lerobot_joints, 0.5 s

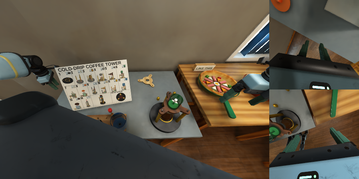R joints 124 56 -95 104 -82 93 -145, 483 -301 1042, 0 0 -100, 24 -97 0, 104. L joints 116 82 -122 61 105 -66 -74, 369 721 848, 0 0 -100, -76 -64 0, 36. Torso joints 447. Base. Head 20 52. Camera 160 26 1355, 58 21 -78, 35 -94 0
{"right_j1.pos": 124.2, "right_j2.pos": 55.7, "right_j3.pos": -94.9, "right_j4.pos": 104.3, "right_j5.pos": -81.8, "right_j6.pos": 93.5, "right_j7.pos": -145.3, "right_grip.pos": 95, "left_j1.pos": 116.0, "left_j2.pos": 82.0, "left_j3.pos": -122.2, "left_j4.pos": 61.0, "left_j5.pos": 105.1, "left_j6.pos": -66.1, "left_j7.pos": -74.3, "left_grip.pos": 32, "t1.pos": 447.4, "forward.pos": 0.0, "left.pos": 0.0, "turn_left.pos": 0.0, "pan.pos": 20.2, "tilt.pos": 51.6}

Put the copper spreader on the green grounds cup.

{"right_j1.pos": 124.3, "right_j2.pos": 56.0, "right_j3.pos": -94.9, "right_j4.pos": 104.6, "right_j5.pos": -81.8, "right_j6.pos": 93.5, "right_j7.pos": -145.2, "right_grip.pos": 95, "left_j1.pos": 116.3, "left_j2.pos": 82.4, "left_j3.pos": -122.2, "left_j4.pos": 61.6, "left_j5.pos": 104.6, "left_j6.pos": -66.3, "left_j7.pos": -73.9, "left_grip.pos": 32, "t1.pos": 447.4, "forward.pos": 60.0, "left.pos": 60.3, "turn_left.pos": -7.0, "pan.pos": 20.1, "tilt.pos": 51.6}
